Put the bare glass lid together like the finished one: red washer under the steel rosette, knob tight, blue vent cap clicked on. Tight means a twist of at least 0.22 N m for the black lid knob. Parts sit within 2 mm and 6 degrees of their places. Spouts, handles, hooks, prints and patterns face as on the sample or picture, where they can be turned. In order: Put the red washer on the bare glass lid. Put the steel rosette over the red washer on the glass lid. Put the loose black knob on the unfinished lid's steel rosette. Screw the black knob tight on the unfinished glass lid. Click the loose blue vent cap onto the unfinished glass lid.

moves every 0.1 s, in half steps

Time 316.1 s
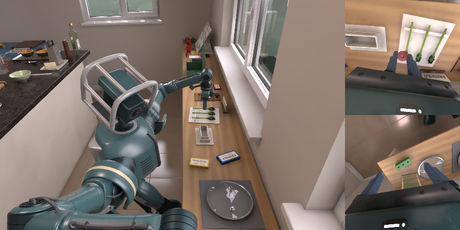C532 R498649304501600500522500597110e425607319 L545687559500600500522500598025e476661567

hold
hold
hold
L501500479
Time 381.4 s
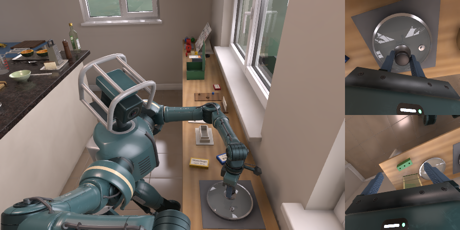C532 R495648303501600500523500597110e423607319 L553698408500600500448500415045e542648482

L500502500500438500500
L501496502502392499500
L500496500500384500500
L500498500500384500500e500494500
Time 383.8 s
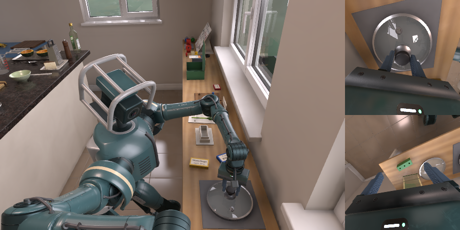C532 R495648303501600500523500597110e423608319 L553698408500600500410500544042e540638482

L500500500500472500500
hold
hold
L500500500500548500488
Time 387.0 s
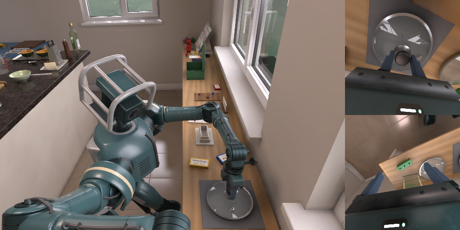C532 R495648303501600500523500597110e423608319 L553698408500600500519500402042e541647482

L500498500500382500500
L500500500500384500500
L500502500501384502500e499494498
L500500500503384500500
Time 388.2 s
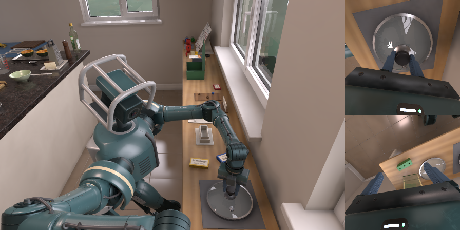C532 R495648303501600500523500597110e423608319 L553698408500600500585500448036e541645482

L500504500498612501500e501506502
L500506500498586501500
L500508500500558500500
L500510500500544500500
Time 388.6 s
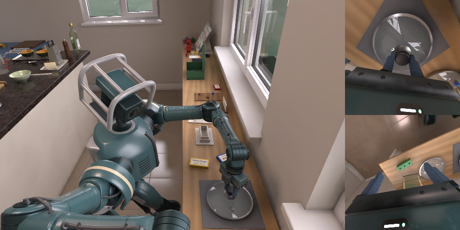C532 R495648303501600500523500597110e423607319 L553698408500600500544500410036e541646482

L500510500500542500500
L500512500500542500500
L500512500500540500500
L500512500500540500500
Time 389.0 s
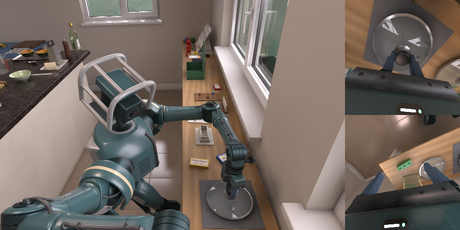C532 R495648303501600500523500597110e423607319 L553698408500600500516500401036e541647482

L500512500500542500500
L500512500500542500500
L500512500500540500500e500500500
L500512500498540501500
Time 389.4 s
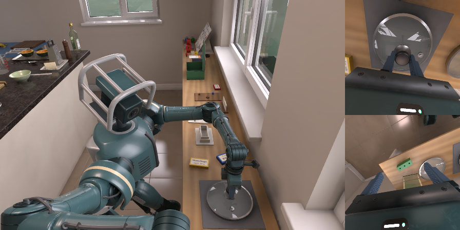C532 R495648303501600500523500597110e423607319 L553698408501600500487500401036e541647482

L500512500498542501500
L500512500500542503500
L500512500498540501500
L500512500500532500500
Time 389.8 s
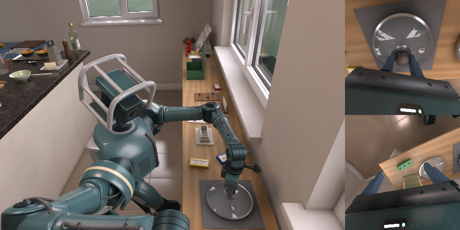C532 R495648303501600500523500597110e423608319 L553698408500600500460500408036e541648482

L500500500500498500500
hold
hold
hold
hold
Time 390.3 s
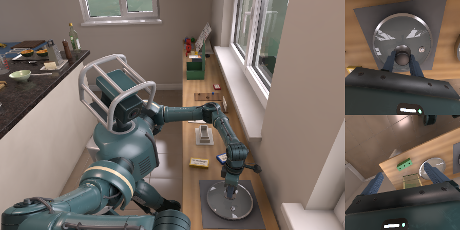C532 R495648303501600500523500597110e423608319 L553698408500600500463500407036e542648482

L502500499500498500510
hold
hold
hold
hold
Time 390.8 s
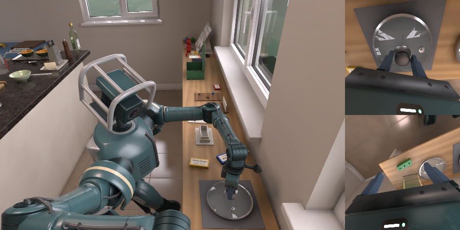C532 R495648303501600500523500597110e423607319 L553698408500600500464500407046e541648482

L498488501
L500474503
L502458516
L503448536500500500483
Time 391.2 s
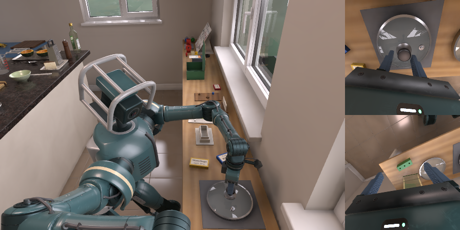C532 R495648303501600500523500597110e423608319 L553692410500600500464500407046e541646483

L504458556
L505476570e498484568
L505492565e497494561
L504498550e498502545
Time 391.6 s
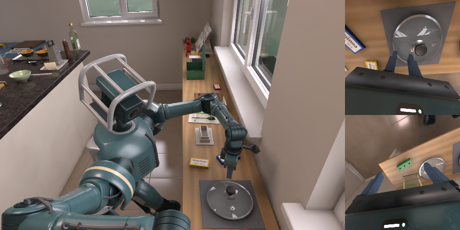C532 R495648303501600500523500597110e423608319 L554687423501600500464500407029e541643495

L501502527e499504524
hold
hold
hold
hold
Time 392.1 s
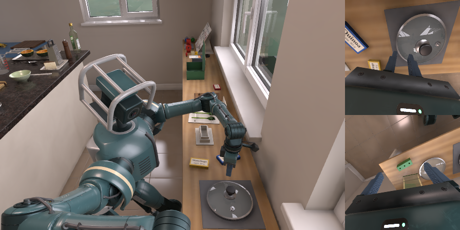C532 R495648303501600500523500597110e423608319 L554687425500600500464500407029e541643498

B500502500
B499505500
B498509500
B497514500
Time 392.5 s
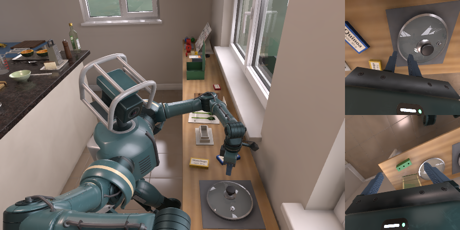C532 R495649305501600500523500597110e423608321 L554687427500600500464500407029e541643500

B497518500
B497522501
B496526501
B495529501
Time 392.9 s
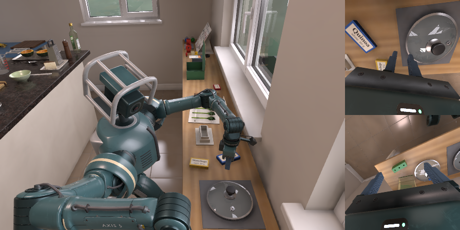C532 R496649314501600500523500597110e424608330 L555687436500600500464501407029e542643509

B494532500
B494534500
B494536501
B494537501
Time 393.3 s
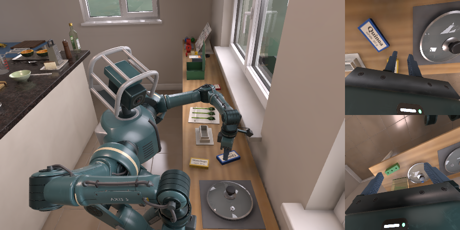C532 R497648326501600500523500597110e425608344 L556687449501600500464500407029e542643524

B493539501
B493540500
B493540501
B493539501
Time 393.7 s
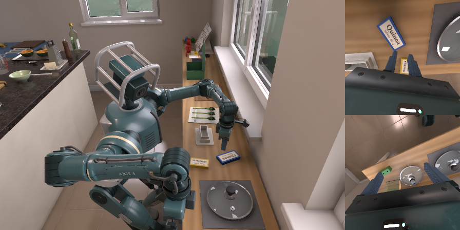C532 R498648345501600500523500597110e426608361 L557687468500600500464500407029e543643541

L500500500 B493538501
B494537500
B494536500
B494533501
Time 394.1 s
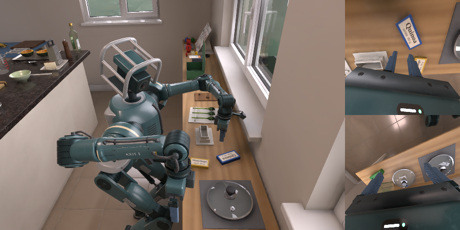C532 R499648361501600500523500597110e427608377 L558687484500600500464500407029e544643557

B495530501
B496527501
B496524500
B496520500
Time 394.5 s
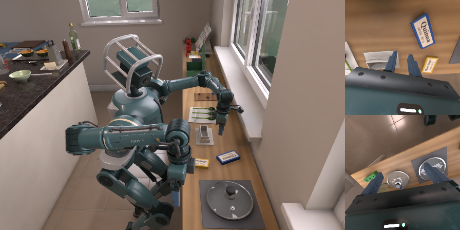C532 R500648373501600500522500597110e428608388 L558687496500600500464500407029e544643569

B497516500
B498512501
B499508500
hold
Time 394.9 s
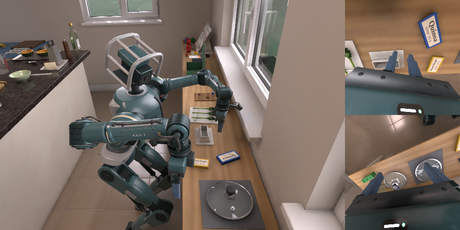C532 R501648379501600500522500597110e428608394 L559687502500600500464500407029e544643575

hold
hold
hold
hold
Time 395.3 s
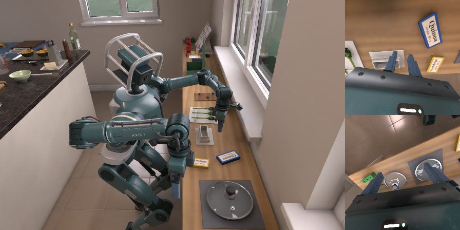C532 R501648379501600500522500597110e428608394 L559687502500600500464500407029e545643574

L502500519500490500500
L504500543500480500500
L508502571500476500500
L508502591500478500500
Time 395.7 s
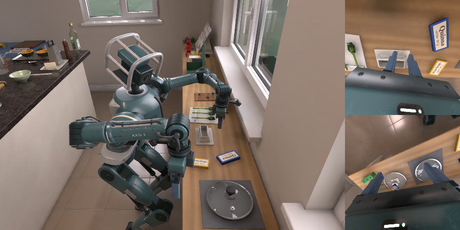C532 R501648379501600500522500597110e428608394 L560687512501600500477500403029e543644582

L511502604500478500500
L510502609500476500500e465504591
L510504609501476502500e458504592
L510504609501476502500e455506585
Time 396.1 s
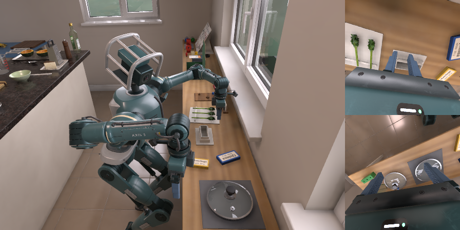C532 R501648379501600500522500597110e428608394 L562688535500600500494500400029e536645602

L510502609500476500500e450510581
L512502611500476500500e444510578
L512502611500478500500e444508568
L510502609501478502500
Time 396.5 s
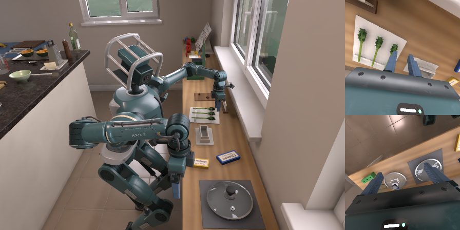C532 R501648379501600500522500597110e428608394 L564688558500600499511499401029e525648618

L510502609501476502500
L510504609500476500500
L510504609502476499500
L512502611502476499500
